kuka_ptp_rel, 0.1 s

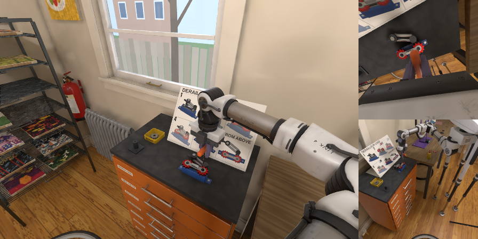R joints 74 106 -86 104 -74 89 79, 695 -171 149, 0 0 -100, -76 -66 0, 15. Torso joints 688. Base. Head -8 33. Camera 258 -12 595, 83 -12 -55, -14 -99 0

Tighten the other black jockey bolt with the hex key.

PTP_REL {A1 0.06, A2 -0.69, A3 0.66, A4 0.10, A5 -0.51, A6 0.61, A7 -12.05}
GRIP(0.0)
